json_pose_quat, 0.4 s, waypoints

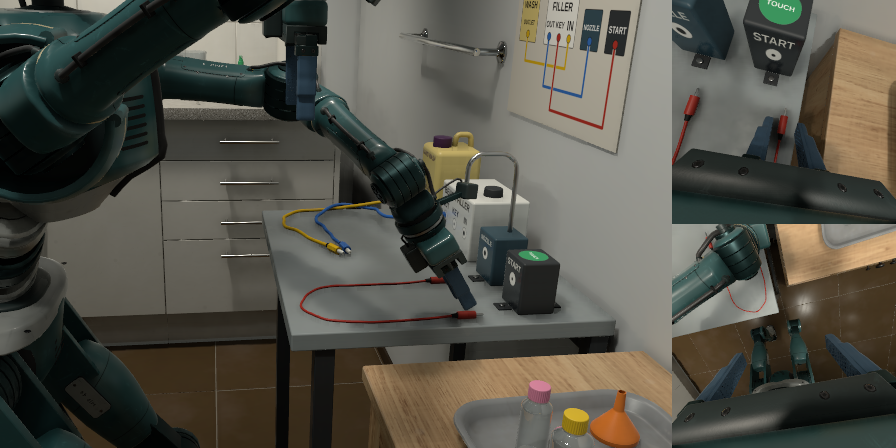R 336 -107 328, 0 0 -100, 0 -100 0, 110. L 591 -60 40, 53 0 -85, 1 -100 0, 31. Base. Camera 229 -967 452, 17 94 -31, 98 -17 4
{"right": {"position": [0.336, -0.107, 0.328], "rotation": [0.001, -1.000, 0.000, 0.000], "gripper": 0.110}, "left": {"position": [0.591, -0.060, 0.040], "rotation": [0.001, -0.961, -0.003, -0.276], "gripper": 0.031}, "base": [0.000, 0.000, 0.000]}

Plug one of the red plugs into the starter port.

{"left": {"position": [0.595, -0.060, 0.017], "rotation": [0.002, -0.960, -0.003, -0.280]}}
